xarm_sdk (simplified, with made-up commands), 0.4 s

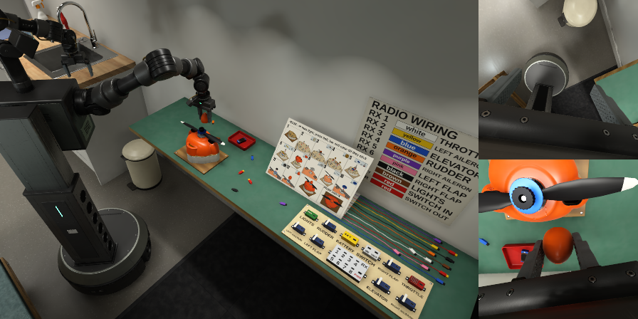R 168 -718 176, 0 -1 -100, 60 80 -1, 44. L 484 -41 289, 0 0 -100, 0 -100 0, 110. Base. Camera -1130 -772 1113, 72 -7 -69, -9 -100 0
right.set_servo_cartesian([168.2, -717.6, 176.4, -179.7, 0.4, 143.1])
right.set_gripper_position(343)
left.set_servo_cartesian([484.0, -41.0, 289.0, -179.9, 0.1, 0.0])
left.set_gripper_position(850)
base.move(0.0, 0.0, 0.0)

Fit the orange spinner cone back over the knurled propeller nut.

right.set_servo_cartesian([99.7, -698.6, 202.6, -179.8, 0.0, 143.2])
right.set_gripper_position(324)
left.set_servo_cartesian([483.8, -40.8, 289.2, -180.0, 0.0, 0.0])
